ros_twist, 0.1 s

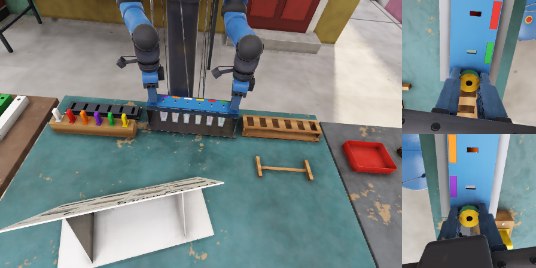R 460 -64 130, 0 0 -100, 98 19 0, 28. L 470 240 131, 0 0 -100, -99 12 0, 26. Base. Camera 1072 86 692, -62 5 -78, -3 100 8

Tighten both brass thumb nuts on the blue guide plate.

right_twist: {linear: {x: -0.005, y: 0.001, z: 0.000}, angular: {x: 0.00, y: 0.00, z: -1.94}}
right_gripper: {position: 0.013}
left_twist: {linear: {x: 0.000, y: 0.000, z: 0.000}, angular: {x: -0.02, y: -0.02, z: -1.92}}
left_gripper: {position: 0.013}
cmd_vel: {linear: {x: 0.000, y: 0.000}, angular: {z: 0.00}}
